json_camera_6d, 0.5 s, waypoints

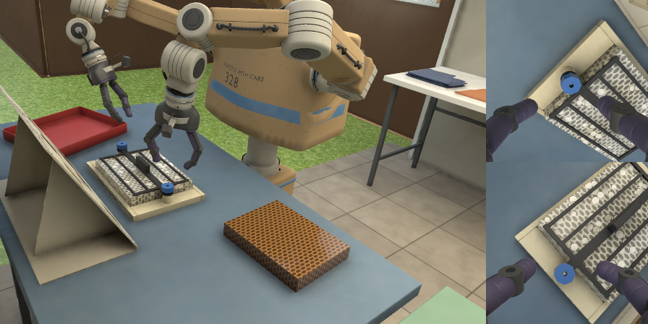R -327 -129 1130, 40 88 25, -10 31 -95, 52, tips 0 -35 146, 0 34 147. L -157 -4 917, -20 79 59, -97 -23 -2, 52, tips 0 35 146, 0 -34 147. Base. Camera 570, 9 -89 -45
{"right": {"position": [-0.327, -0.129, 1.130], "rotation": [0.913, -0.348, -0.212, -0.101, 0.311, -0.945], "gripper": 0.052, "thumb": [0.000, -0.035, 0.146], "index": [0.000, 0.034, 0.147]}, "left": {"position": [-0.157, -0.004, 0.917], "rotation": [-0.117, 0.576, -0.809, -0.974, -0.228, -0.021], "gripper": 0.052, "thumb": [0.000, 0.035, 0.146], "index": [0.000, -0.034, 0.147]}, "base": [0.000, 0.000, 0.000]}

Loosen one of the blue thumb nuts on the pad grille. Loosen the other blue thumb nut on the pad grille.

{"right": {"position": [-0.327, -0.112, 1.126], "rotation": [0.960, -0.043, 0.278, 0.266, 0.461, -0.846], "gripper": 0.053, "thumb": [0.000, -0.035, 0.146], "index": [0.000, 0.035, 0.147]}, "left": {"position": [-0.179, -0.001, 0.937], "rotation": [-0.493, 0.355, -0.794, -0.865, -0.298, 0.404], "gripper": 0.053, "thumb": [0.000, 0.035, 0.146], "index": [0.000, -0.034, 0.147]}, "base": [0.000, 0.000, 0.000]}
